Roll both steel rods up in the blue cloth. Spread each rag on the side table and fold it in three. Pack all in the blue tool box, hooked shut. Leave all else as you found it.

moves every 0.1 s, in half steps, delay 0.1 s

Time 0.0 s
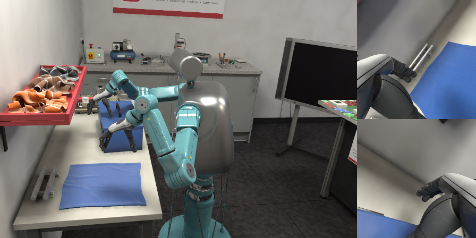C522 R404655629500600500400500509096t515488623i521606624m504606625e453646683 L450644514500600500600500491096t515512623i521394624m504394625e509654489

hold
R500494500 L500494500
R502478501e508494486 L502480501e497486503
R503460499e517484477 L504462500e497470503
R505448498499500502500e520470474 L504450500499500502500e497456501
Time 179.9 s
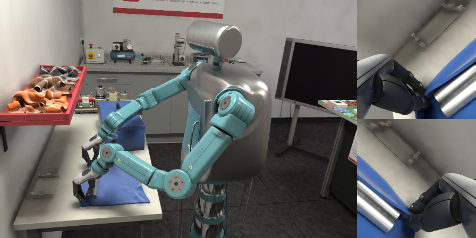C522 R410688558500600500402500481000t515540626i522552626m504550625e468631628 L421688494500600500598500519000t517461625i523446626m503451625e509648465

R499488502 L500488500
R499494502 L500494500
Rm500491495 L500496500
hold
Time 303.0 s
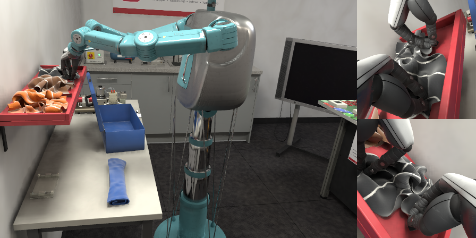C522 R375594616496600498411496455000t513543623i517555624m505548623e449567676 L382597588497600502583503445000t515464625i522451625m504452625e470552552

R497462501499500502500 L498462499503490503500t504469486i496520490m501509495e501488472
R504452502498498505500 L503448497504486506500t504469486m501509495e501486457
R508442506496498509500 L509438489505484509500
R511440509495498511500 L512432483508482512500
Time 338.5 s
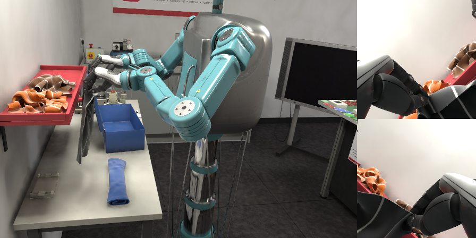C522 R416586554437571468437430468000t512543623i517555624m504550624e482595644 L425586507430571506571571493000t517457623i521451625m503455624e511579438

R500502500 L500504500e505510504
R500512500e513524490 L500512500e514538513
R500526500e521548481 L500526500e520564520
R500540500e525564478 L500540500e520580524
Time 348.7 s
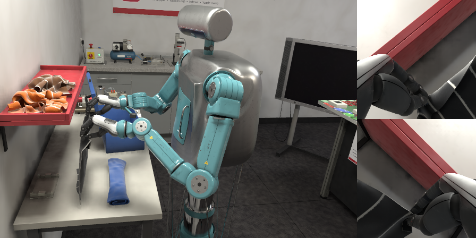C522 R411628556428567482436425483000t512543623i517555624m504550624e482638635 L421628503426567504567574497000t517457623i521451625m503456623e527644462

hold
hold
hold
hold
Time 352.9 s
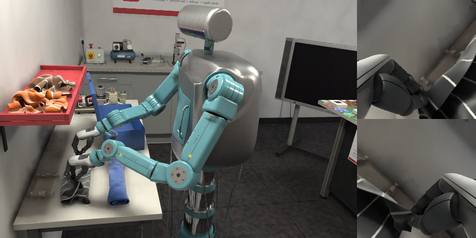C522 R400675554471595492407470477000t512544623i517555625m504550624e475637625 L410675502470595501595530495000t516457623i521451625m503456623e511639464

R551538509505500478500 L552538512499500478500
R544538509507500479500 L544538509499500478500
R533538506506500481500 L532540507500500480500
R518536504505500485500 L518538504500500485500
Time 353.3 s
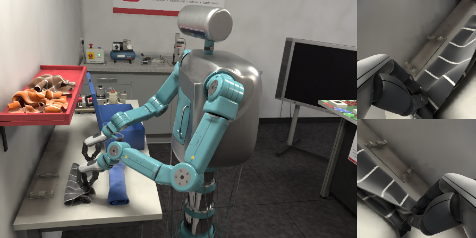C522 R410683556486599497404485477000t512544623i517555625m504550623e478639627 L420683504486599501599514495000t516457623i521451625m503456623e514641464

R508530501503500488500 L507530503499500488500
R504520500501500492500 L504520502500500491500
R501510498
hold
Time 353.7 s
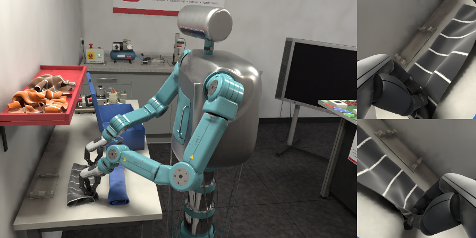C522 R413689556493600498403493476000t512544623i517556625m504550623e478639625 L423689504493600501600507495000t516457623i521451625m503456623e513641466

hold
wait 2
R509502504e500498509 L507504499
R517506505 L515506500498500499500
R522506505501500498500 L519508502
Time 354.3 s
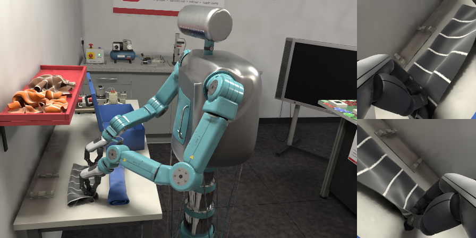C522 R413689556493600498403493476000t512544623i517556625m504550624e478639626 L423689504493600501600507495000t516457623i521450625m503456623e514641466

R522506505 L519506502
R522508505501500498500 L520506500501502498500
R519508506501500498500 L517508501
R512504503 L510506502e503498493
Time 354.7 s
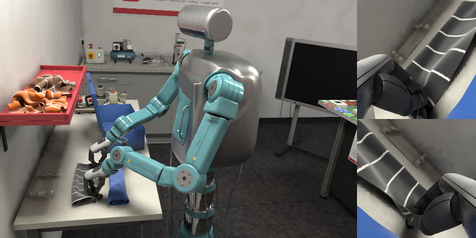C522 R418691557494600499403494476000t512544623i517556625m504550623e481640628 L427690504494600500600506494000t516457623i522450625m503456623e517642465

hold
hold
hold
Rt505519491i503484493m500498498 Lt502480491i497517492m501502498
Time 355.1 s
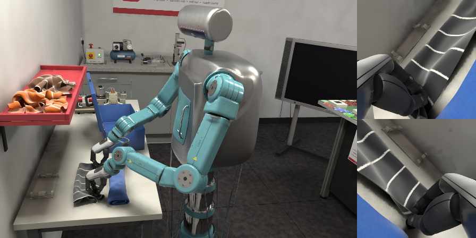C522 R419691558494600499403494476000t512544623i517556625m504550623e482640629 L428691505494600501600506494000t516457623i522450625m503456623e517642464

Rt504501499i503497498m500509501 Lt500498498i499500499m501489502
Rt502479502i503514501m500518502 Lt499519502i500481501m500474503
Rt502476502i501519501m500522503 Lt498528502i500477500m500473502
Rt501473501i501522501m500516501 L501502498t498531502i501475499m501478500
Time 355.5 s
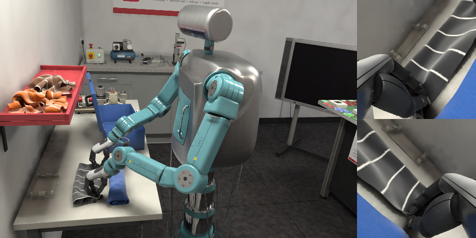C522 R419691558494600499403494476001t515541623i520557624m504557624e482640628 L428691505494600501600506494000t517458623i522446626m504447625e517642464

Rt500486500i501512500m500512500 Lt499515500i498479498m501485499
Ri500504500 Lt500504499i497485497m501492499
Rt500499500 Lt500499500m500498500
Ri500499500m500501500 Lt500499500i499499500
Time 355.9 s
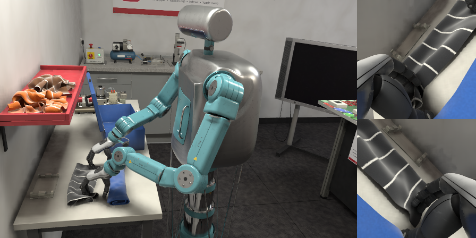C522 R419691558494600499403494476046t515516624i521577626m504577625e482640628 L429691504494600501600506494050t515484624i520417624m505421625e517642464

Li500502501
Li501504502m500502501
Li501504502
Li501504501
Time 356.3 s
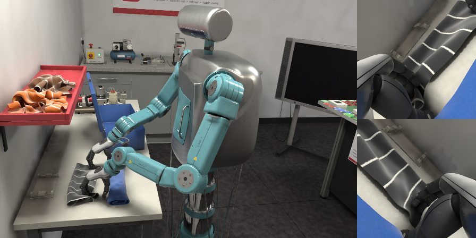C522 R419691558494600499403494476045t515517624i521577626m504577625e482640628 L429691505494600501600506494048t515484624i520418624m504423625e517642464

Li500504501
Li500502500
hold
hold
R502486501t500497500i500503500m500503500 L500486500498498499500t500503500i500498500m500497500
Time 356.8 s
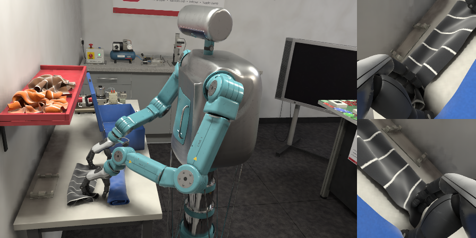C522 R419691558494600499403494476045t515517624i521577626m504577625e482640628 L429691504494600501600506494045t515484624i521423626m504423626e517642464

R502470501t500492500i500509500m500508500 L502472501498496499500t500508500i500492500m500491500
R505456498499498497500t500487500i500514500m500513500 L507458503500494500500t500513500i500487500m500486500
R512454497499496497500t500483500i500517500m500517500 L513454506500494500500t500517500i500483500m500483500
R521462498t500486500i500513500m500513500 L521462507500492500500t500514500i500487500
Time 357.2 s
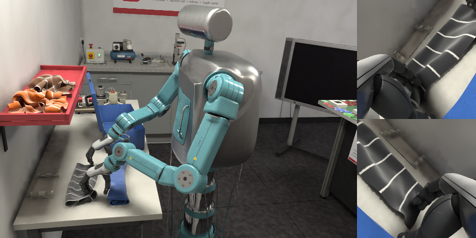C522 R420686558495600498403495476059t515510624i521585626m504584625e481640629 L429686505495600500600505496059t515490624i521416626m504415626e517642463

R531476498500498500500 L530476511500490500500
R548484495500496500500 L546486516500490500500t500503500
R560490492e517506510 L555488520500490500500
R562494492500496500500 L559494520499492497500
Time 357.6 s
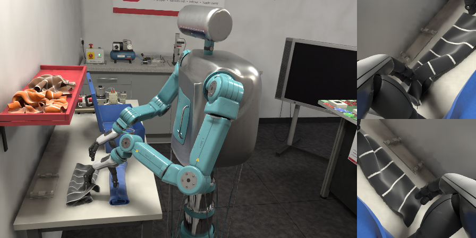C522 R426680557495600498404495473086t515496624i521598626m504597625e482640632 L436680507494600500600506503086t515504624i521403626m504403626e521643464

R557498495 L554496517499494497500
R543498497 L540500513500494500500
R530500496 L529500508
R514500498 L515500505
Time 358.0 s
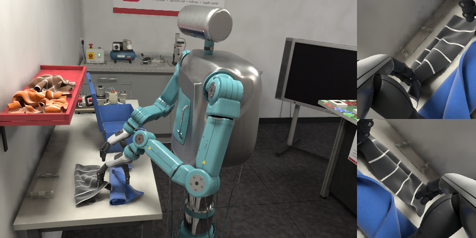C522 R438679556495600498404495472087t515496624i521598626m504597625e487641633 L446679510495600499600505508086t515504625i521403626m504403626e528646466

hold
hold
hold
hold
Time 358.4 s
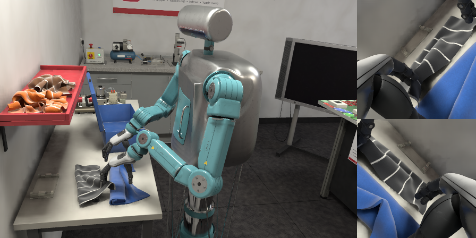C522 R440679555495600498404495472087t515496624i521598626m504597625e488642633 L449679511495600499599505509086t515504625i521403626m504403626e530646466

R500500500
hold
hold
hold
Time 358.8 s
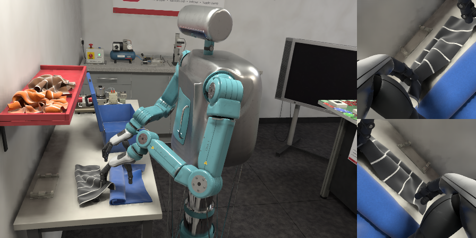C522 R440679555495600498404495472087t515496624i521598626m504597625e488642633 L448679511495600499599505509086t515504625i521403626m504403626e530646466

hold
L485502495
L470502489
L462502488e469492495
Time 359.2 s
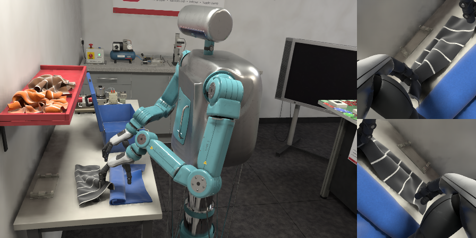C522 R440679555495600498404495472087t515496624i521598626m504597625e488642633 L446679510495600499599505509086t515504625i521403626m504403626e529646466

L463502486501500498500
L463502486
L466500487
L479500493
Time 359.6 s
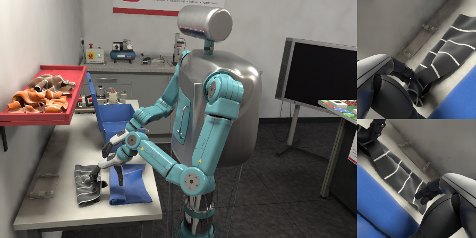C522 R440679555495600498404495472087t515496624i521598626m504597625e488642633 L438679508496600499600504509086t515504625i521403626m504403626e523644465

hold
hold
L500500500
Li500499501m500507500
Li501485496m500515500
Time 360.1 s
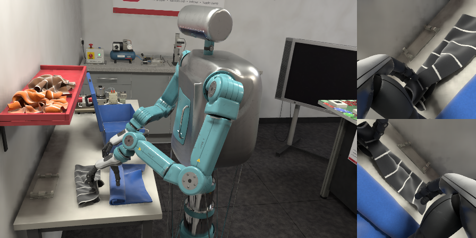C522 R440679555495600498404495472087t515496624i521598626m504597625e488642633 L437679507495600499600505509086t515504625i521403626m504403626e521644465

Lm500514499
Lm500510499
Li501492496
Li501492496
